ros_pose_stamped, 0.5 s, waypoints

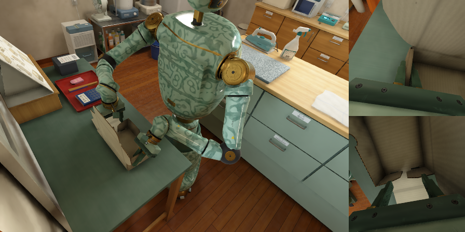R 438 -88 76, 0 0 -100, 100 -3 0, 70. L 470 125 36, 72 -1 -70, -2 -100 -1, 8. Base. Camera 712 505 785, -54 -45 -71, -73 68 12
right_pose: {position: {x: 0.4381, y: -0.0876, z: 0.0764}, orientation: {x: -0.716, y: -0.698, z: 0.001, w: 0.001}}
right_gripper: {position: 0.0701}
left_pose: {position: {x: 0.4703, y: 0.1251, z: 0.0364}, orientation: {x: -0.921, y: 0.012, z: -0.389, w: 0.000}}
left_gripper: {position: 0.0083}
base: {forward: 0.0000, left: 0.0000, turn_left: 0.000}

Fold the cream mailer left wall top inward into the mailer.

right_pose: {position: {x: 0.4425, y: -0.0876, z: 0.0692}, orientation: {x: -0.716, y: -0.698, z: 0.007, w: 0.000}}
right_gripper: {position: 0.0661}
left_pose: {position: {x: 0.4723, y: 0.1278, z: 0.0323}, orientation: {x: -0.918, y: 0.013, z: -0.396, w: 0.004}}
left_gripper: {position: 0.0004}
base: {forward: 0.0001, left: -0.0002, turn_left: -0.001}
